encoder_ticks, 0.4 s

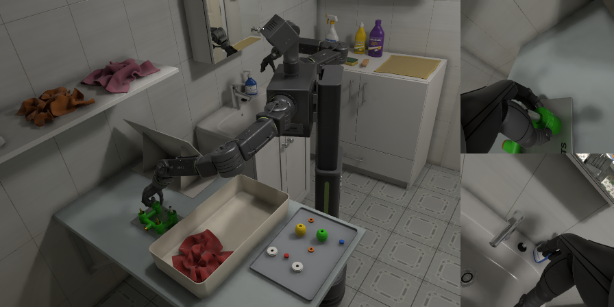R joints 92 130 -82 127 -100 64 -155, 273 -536 207, 0 0 -100, 90 -43 0, 81, tips 13 -10 103, 18 89 104, 3 90 105, -11 90 102, -24 88 86. L joints 91 75 -111 93 60 -43 50, 539 456 52, -3 1 -100, -96 -27 2, 30, tips 13 -18 104, 20 -60 105, 5 -61 105, -8 -34 53, -18 -33 48. Torso joints 743. Base. Camera -204 1449 1038, 30 -78 -55, -95 -29 -11
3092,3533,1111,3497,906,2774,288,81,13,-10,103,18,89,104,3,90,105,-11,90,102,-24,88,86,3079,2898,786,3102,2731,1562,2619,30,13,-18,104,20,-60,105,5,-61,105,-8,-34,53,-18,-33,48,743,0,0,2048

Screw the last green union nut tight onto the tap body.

3092,3533,1111,3498,905,2774,289,81,13,-10,103,18,89,104,3,90,105,-11,90,102,-24,88,86,3008,2871,864,2889,3417,1570,1527,15,13,-35,100,19,-50,103,4,-51,102,-8,-34,51,-17,-33,45,743,0,0,2048
